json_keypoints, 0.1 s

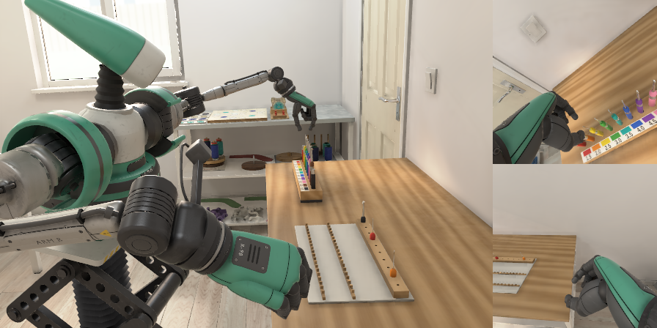R 512 -388 210, 1 60 -80, 100 -3 -1, 13, tips 15 27 124, 15 67 126, 6 44 74, -10 41 66, -21 39 60. L 425 699 195, 0 0 -100, -98 -22 1, 12, tips 15 -28 125, 15 -66 125, 7 -44 74, -10 -40 66, -22 -39 59. Base. Camera 603 -880 522, -24 93 -28, 97 24 -5
{"right": {"points": [510.6, -459.8, 306.3, 495.7, -387.1, 210.6, 529.0, -388.2, 210.4], "thumb": [15.3, 26.9, 124.3], "index": [15.4, 66.7, 125.6], "middle": [6.5, 43.8, 74.0], "ring": [-9.7, 40.5, 65.7], "little": [-21.3, 39.1, 59.5]}, "left": {"points": [425.5, 699.7, 314.6, 409.2, 695.9, 194.7, 440.7, 702.8, 194.5], "thumb": [15.1, -27.7, 124.6], "index": [15.4, -65.9, 125.3], "middle": [6.5, -43.9, 74.3], "ring": [-9.6, -40.3, 65.6], "little": [-21.6, -39.1, 59.4]}, "base": [0.0, 0.0, 0.000]}

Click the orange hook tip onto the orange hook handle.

{"right": {"points": [510.7, -459.8, 306.2, 495.7, -387.1, 210.4, 529.2, -388.1, 210.3], "thumb": [15.2, 27.0, 124.3], "index": [14.8, 66.2, 125.3], "middle": [6.4, 43.7, 74.0], "ring": [-9.8, 40.6, 65.6], "little": [-21.1, 39.1, 59.6]}, "left": {"points": [425.8, 699.6, 315.9, 409.2, 695.7, 196.1, 440.7, 702.7, 195.8], "thumb": [15.2, -27.8, 124.6], "index": [15.0, -66.1, 125.5], "middle": [6.5, -44.0, 74.5], "ring": [-9.6, -40.4, 65.7], "little": [-21.4, -39.1, 59.5]}, "base": [-0.1, 0.0, 0.000]}
